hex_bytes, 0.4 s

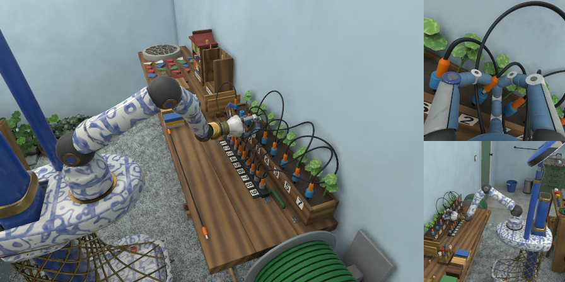R 184 601 913, 95 3 32, 32 -6 -95, 7, tips 0 -13 131, 7 9 130, -5 8 130. Base. Camera 750, -2 61 79, 100 3 0

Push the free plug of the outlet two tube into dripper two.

7A87FF802800800800E1D800800800800800800800800800800800800
